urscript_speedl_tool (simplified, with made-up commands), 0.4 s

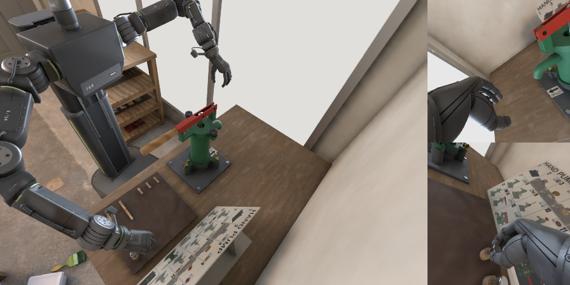R -176 777 182, 0 100 0, 100 0 6, 10, tips 13 28 104, 20 50 105, 4 51 105, -8 33 52, -17 33 47. L 63 529 784, 0 100 0, -87 0 50, 35, tips 12 -16 105, 18 -63 105, 3 -63 105, -10 -63 102, -23 -64 91. Base. Camera 839, 6 77 64, 100 -7 0

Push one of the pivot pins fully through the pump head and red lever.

right: speedl(in_tool([-0.001, -0.001, -0.010, 0.00, 0.00, 0.00]), a=5)
right: rq_move(255)
right: set_thumb([0.000, 0.000, 0.000])
right: set_index([0.000, 0.000, 0.000])
right: set_middle([0.000, 0.000, 0.000])
right: set_ring([0.000, 0.000, -0.006])
right: set_little([-0.001, -0.001, -0.005])
left: speedl(in_tool([0.000, 0.000, 0.000, 0.00, 0.00, 0.00]), a=5)
left: rq_move(144)
left: set_thumb([0.000, 0.000, 0.000])
left: set_index([0.000, 0.000, 0.000])
left: set_middle([0.000, 0.000, 0.000])
left: set_ring([0.000, 0.000, 0.000])
left: set_little([0.000, 0.000, 0.000])
set_base([0.000, 0.000, 0.000])
